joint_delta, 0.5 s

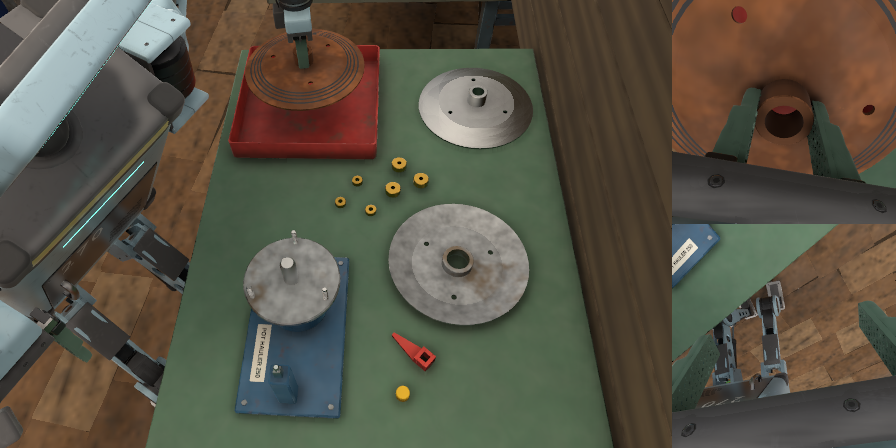R joints 20 136 45 115 -37 91 -131, 354 -247 355, 0 0 -100, 0 -100 0, 110. L joints 116 132 -71 137 -76 98 42, 178 513 156, 0 -1 -100, 57 -82 1, 37. Torso joints 355. Base. Camera 712 -211 882, -31 45 -84, 87 49 -6

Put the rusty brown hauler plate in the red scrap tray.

R501499500500499501500500 L486532407515432421546465 B500500500
